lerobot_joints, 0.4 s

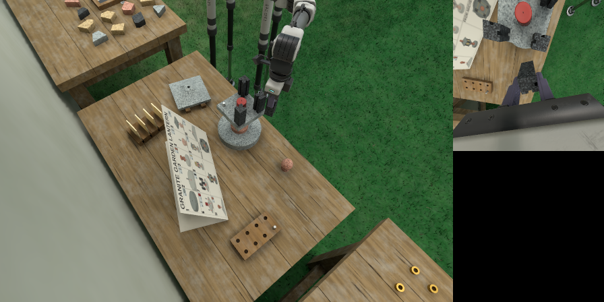R joints -76 102 82 73 -100 -101 94, 712 369 323, 0 0 -100, -100 6 0, 32. Torso joints 630. Base. Camera 1306 448 1042, -42 -18 -89, -40 92 0
{"j1.pos": -75.6, "j2.pos": 102.3, "j3.pos": 82.2, "j4.pos": 73.2, "j5.pos": -99.9, "j6.pos": -101.1, "j7.pos": 93.7, "grip.pos": 29, "t1.pos": 630.4, "forward.pos": 0.0, "left.pos": 0.0, "turn_left.pos": 0.0}

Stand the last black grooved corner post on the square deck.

{"j1.pos": -73.7, "j2.pos": 108.6, "j3.pos": 76.9, "j4.pos": 75.2, "j5.pos": -105.8, "j6.pos": -106.9, "j7.pos": 95.0, "grip.pos": 0, "t1.pos": 630.7, "forward.pos": 0.0, "left.pos": 0.0, "turn_left.pos": 0.0}
